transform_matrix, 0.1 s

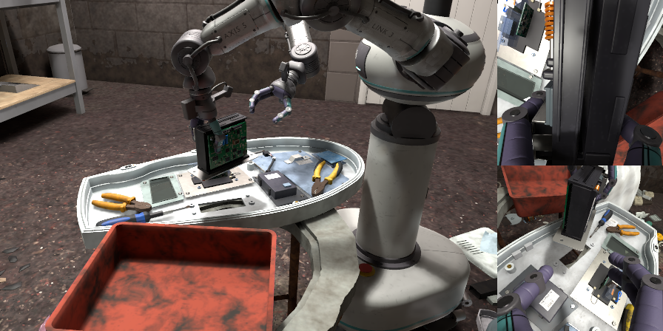R 317 118 661, 45 73 -51, 89 -36 28, 46, tips 0 -29 96, 8 29 97, -8 29 97. L 402 260 645, -9 -13 -99, -76 65 -2, 30, tips 0 21 95, 8 -19 96, -8 -22 96. Camera 238 930 940, 12 -89 -44, -99 -14 0
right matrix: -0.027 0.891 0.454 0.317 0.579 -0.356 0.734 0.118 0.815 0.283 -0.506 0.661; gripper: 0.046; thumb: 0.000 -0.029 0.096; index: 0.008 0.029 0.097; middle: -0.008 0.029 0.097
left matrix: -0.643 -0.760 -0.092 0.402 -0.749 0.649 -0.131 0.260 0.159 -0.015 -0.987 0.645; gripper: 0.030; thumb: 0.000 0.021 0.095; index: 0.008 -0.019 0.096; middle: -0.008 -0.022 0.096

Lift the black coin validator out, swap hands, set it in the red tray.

right matrix: -0.133 0.917 0.376 0.314 0.632 -0.214 0.745 0.102 0.764 0.336 -0.551 0.654; gripper: 0.041; thumb: 0.000 -0.028 0.096; index: 0.008 0.025 0.097; middle: -0.008 0.024 0.097
left matrix: -0.524 -0.848 -0.073 0.399 -0.835 0.529 -0.151 0.276 0.167 -0.018 -0.986 0.647; gripper: 0.015; thumb: 0.000 -0.014 0.073; index: 0.008 0.008 0.084; middle: -0.008 0.009 0.082
